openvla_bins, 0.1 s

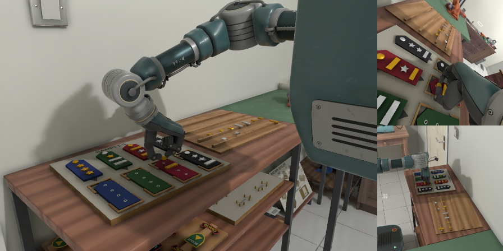R -59 85 707, 0 95 30, 78 -19 59, 3, tips 18 33 107, 19 57 109, 7 45 63, -10 43 56, -22 42 51. Base. Camera 1175, -1 -95 -30

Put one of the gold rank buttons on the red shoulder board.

128 129 129 129 130 127 1 128 128 128 128 128 128 128 128 128 128 128 128 128 128 128 128 128 128
